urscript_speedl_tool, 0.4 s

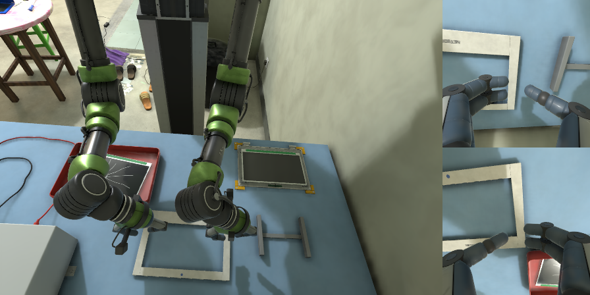R -155 651 186, 3 100 1, -100 3 4, 22, tips 0 -20 129, 12 19 130, -12 19 131. L 83 652 179, 8 100 0, 99 -8 -6, 23, tips 0 21 130, 12 -19 130, -12 -19 131. Base. Camera 712, 7 80 60, 100 -9 0

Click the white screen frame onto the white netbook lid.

speedl(in_tool([0.002, 0.003, -0.001, 0.00, 0.00, 0.00]), a=5) # right
rq_move(209) # right
set_thumb([0.000, 0.000, 0.000]) # right
set_index([0.000, 0.000, 0.000]) # right
set_middle([0.000, 0.000, 0.000]) # right
speedl(in_tool([-0.003, -0.003, -0.001, -0.01, -0.02, -0.01]), a=5) # left
rq_move(209) # left
set_thumb([0.000, 0.000, 0.000]) # left
set_index([0.000, 0.000, 0.000]) # left
set_middle([0.000, 0.000, 0.000]) # left
set_base([0.000, 0.000, 0.000])
